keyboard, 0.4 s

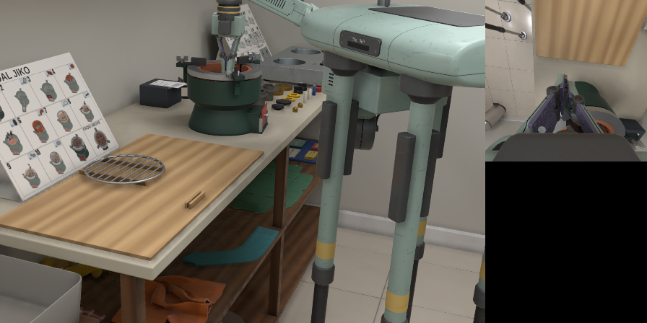R -32 370 1758, 0 100 -1, -97 0 24, 3. Base. Camera 606, 1 35 94, 100 -3 0

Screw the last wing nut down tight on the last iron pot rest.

> d28 r11 w69 q2 x3
